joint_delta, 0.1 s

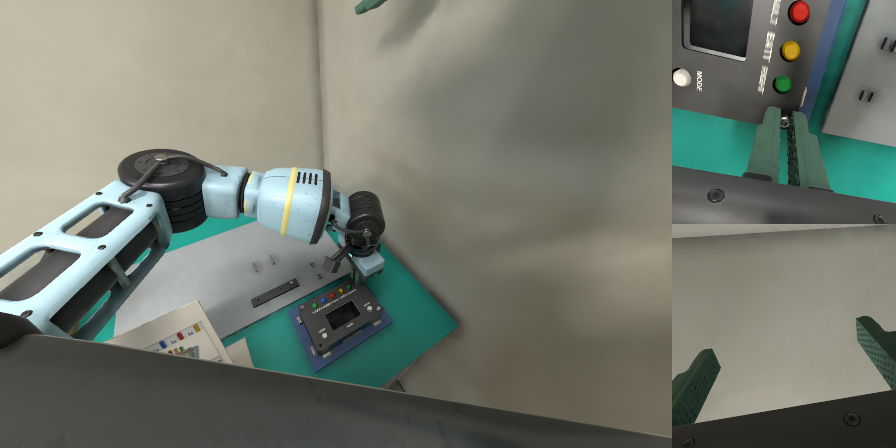R joints 161 2 -137 66 -27 19 -95, 631 54 1461, 76 56 -33, -17 -33 -93, 110. L joints 102 11 -105 92 -92 74 -152, 432 -1 924, 0 -1 -100, 79 61 -1, 8. Torso joints 491. Base. Camera 128 11 1417, 69 9 -71, 14 -99 0

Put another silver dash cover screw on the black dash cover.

R499500501499500501499500 L498499500496499497498492 B500500500
